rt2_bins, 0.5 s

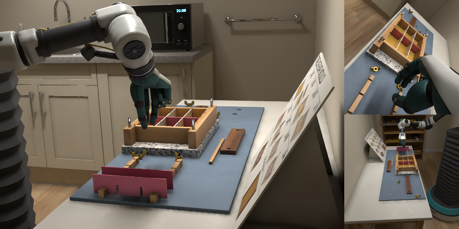R 453 -411 130, 2 2 -100, 50 86 2, 18, tips 15 30 124, 24 63 125, 7 63 125, -10 41 66, -21 39 59. Base. Camera 273 -1380 387, 23 94 -24, 97 -25 -4

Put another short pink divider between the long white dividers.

0 94 63 109 125 130 128 207 128 128 128 128 128 128 128 128 128 128 128 128 128 128 128 128 128 128
